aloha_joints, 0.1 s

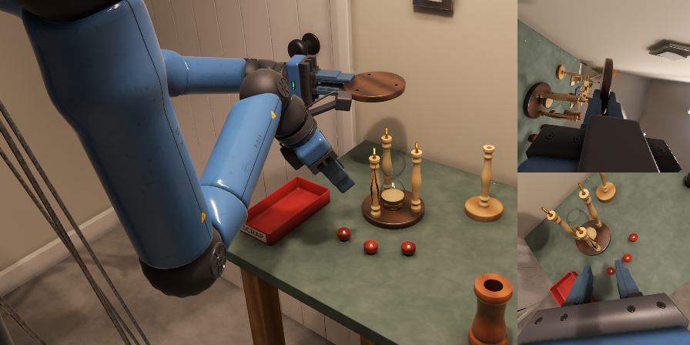R joints -33 4 104 -23 -85 -126, 507 -39 141, 51 -13 -85, -37 -92 -8, 40. L joints 12 35 33 96 -76 -23, 688 124 201, 45 -89 0, 0 0 100, 13. Torso joints 787. Base. Camera -96 -718 718, 46 72 -52, 79 -60 -12
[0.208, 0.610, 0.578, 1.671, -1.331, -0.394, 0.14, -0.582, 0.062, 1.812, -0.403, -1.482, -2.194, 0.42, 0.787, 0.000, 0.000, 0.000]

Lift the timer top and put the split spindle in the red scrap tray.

[0.208, 0.616, 0.566, 1.673, -1.331, -0.400, 0.01, -0.591, 0.032, 1.841, -0.462, -1.383, -2.273, 0.36, 0.787, 0.000, 0.000, 0.000]
